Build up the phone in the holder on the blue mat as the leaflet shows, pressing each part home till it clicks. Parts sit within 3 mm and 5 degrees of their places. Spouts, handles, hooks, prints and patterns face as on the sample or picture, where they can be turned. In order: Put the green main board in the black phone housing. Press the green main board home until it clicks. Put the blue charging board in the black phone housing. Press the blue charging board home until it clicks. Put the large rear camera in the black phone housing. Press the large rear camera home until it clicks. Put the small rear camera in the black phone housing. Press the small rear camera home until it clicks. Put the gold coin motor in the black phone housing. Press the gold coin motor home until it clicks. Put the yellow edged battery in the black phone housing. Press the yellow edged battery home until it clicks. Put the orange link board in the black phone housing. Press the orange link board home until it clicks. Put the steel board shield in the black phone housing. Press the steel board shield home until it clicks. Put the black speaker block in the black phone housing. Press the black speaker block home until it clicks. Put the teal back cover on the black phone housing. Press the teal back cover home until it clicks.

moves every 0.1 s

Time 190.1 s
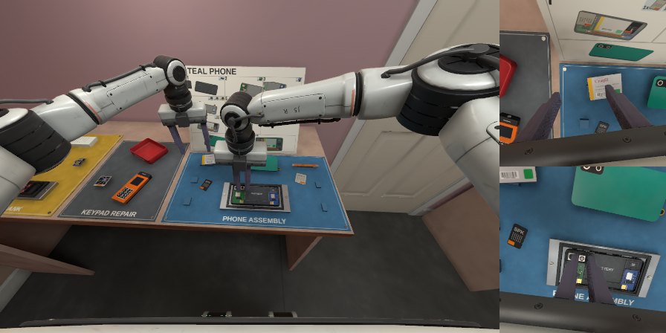C548 R492613325500600500600500496016e559525300 L448606361500600500599500514081e411542295 E500548

hold
hold
hold
R500503500
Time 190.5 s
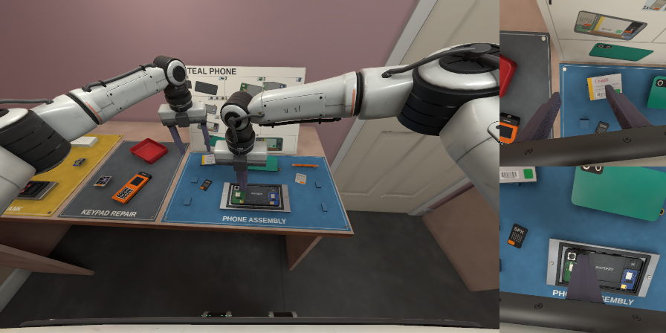C548 R492613325500600500600500496000e560525299 L448606361500600500599500514081e411542295 E500548

R500506500
R500508500
R500509500
R500512500
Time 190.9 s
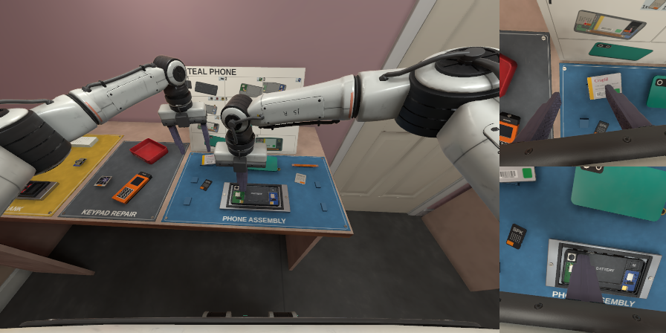C548 R492614325500600500600500496000e559525300 L448606361500600500599500514081e411542296 E500548

R500514500
R500514500
hold
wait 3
L500501503
